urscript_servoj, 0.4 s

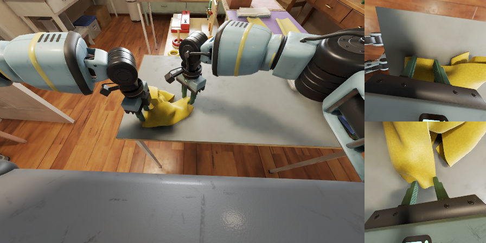R joints 125 9 -103 73 -80 78 -72, 561 -10 22, -5 4 -100, 72 70 -1, 39. L joints 130 39 -108 111 92 -76 -26, 474 166 22, -1 0 -100, 99 -12 -1, 40. Torso joints 343. Base. Camera 203 2 427, 51 2 -86, 4 -100 0
servoj([2.1769, 0.1558, -1.8031, 1.2780, -1.3906, 1.3591, -1.2481]) # right
rq_move(165) # right
servoj([2.2634, 0.6752, -1.8840, 1.9410, 1.6007, -1.3271, -0.4502]) # left
rq_move(161) # left
set_torso([0.343])
set_base([0.000, 0.000, 0.0000])

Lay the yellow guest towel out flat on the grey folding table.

servoj([2.1686, 0.1545, -1.8068, 1.2751, -1.3961, 1.3521, -1.2491]) # right
servoj([2.2555, 0.6748, -1.8871, 1.9389, 1.5930, -1.3220, -0.4502]) # left
set_base([0.000, 0.000, -0.0001])
